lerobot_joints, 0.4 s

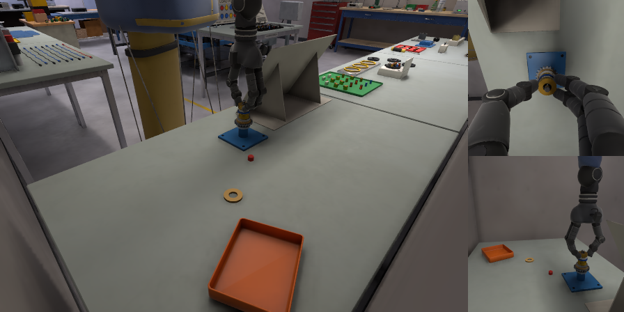R joints 100 -22 118 129 65 -8 -164, 517 -435 126, 0 0 -100, 88 -48 0, 26, tips 0 -25 177, 15 23 178, -15 24 178. Torso joints 844. Base. Camera 772 -1141 425, -31 77 -55, 93 38 0
{"j1.pos": 99.6, "j2.pos": -21.5, "j3.pos": 118.5, "j4.pos": 128.7, "j5.pos": 64.7, "j6.pos": -8.2, "j7.pos": -164.5, "grip.pos": 17, "thumb_x.pos": 0.0, "thumb_y.pos": -24.7, "thumb_z.pos": 176.6, "index_x.pos": 15.2, "index_y.pos": 23.5, "index_z.pos": 178.0, "middle_x.pos": -15.2, "middle_y.pos": 24.2, "middle_z.pos": 178.2, "t1.pos": 844.4, "forward.pos": 0.0, "left.pos": 0.0, "turn_left.pos": 0.0}

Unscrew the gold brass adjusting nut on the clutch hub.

{"j1.pos": 100.5, "j2.pos": -21.0, "j3.pos": 119.9, "j4.pos": 128.5, "j5.pos": 63.4, "j6.pos": -8.0, "j7.pos": -137.8, "grip.pos": 23, "thumb_x.pos": 0.0, "thumb_y.pos": -28.0, "thumb_z.pos": 176.8, "index_x.pos": 15.2, "index_y.pos": 28.1, "index_z.pos": 178.1, "middle_x.pos": -15.2, "middle_y.pos": 29.4, "middle_z.pos": 178.4, "t1.pos": 846.3, "forward.pos": 0.0, "left.pos": 0.0, "turn_left.pos": 0.0}
